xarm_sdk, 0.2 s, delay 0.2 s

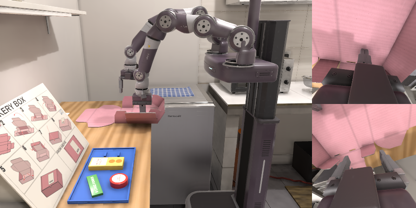R 564 -112 1003, 5 1 -100, 98 -19 5, 91. L 485 66 915, 0 0 -100, -100 6 0, 0. Base. Camera 430 1230 1378, -1 -95 -32, -100 2 -1
right.set_servo_cartesian([564.2, -111.7, 1003.4, 177.0, -1.2, 79.3])
right.set_gripper_position(823)
left.set_servo_cartesian([484.9, 65.9, 914.9, 179.8, 0.0, -93.4])
left.set_gripper_position(0)
base.move(0.0, 0.0, 0.0)

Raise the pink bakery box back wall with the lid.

right.set_servo_cartesian([573.1, -112.0, 992.3, 176.2, -1.4, 79.5])
left.set_servo_cartesian([484.5, 66.3, 908.1, 179.8, 0.0, -93.5])
left.set_gripper_position(45)
base.move(0.0, 0.1, 0.0)
